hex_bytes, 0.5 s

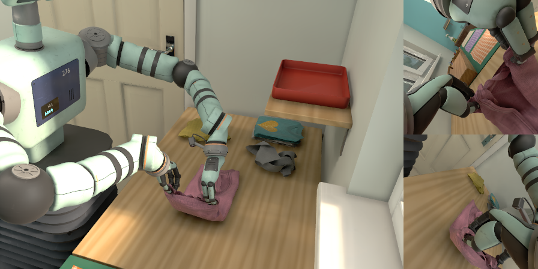R -71 614 716, 16 98 -9, 38 3 92, 0, tips 14 36 102, 17 49 105, 3 48 104. L 43 614 682, 16 98 -12, 23 8 97, 2, tips 13 -33 103, 18 -48 105, 4 -47 105. Base. Camera 723, 1 52 86, 100 -2 0

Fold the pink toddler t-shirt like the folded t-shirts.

7D7AF16B48B67947E1FFC800800800800800800800800800763ACB6A99397A57ECFF17F781A8077FE7F2801800800800800800800
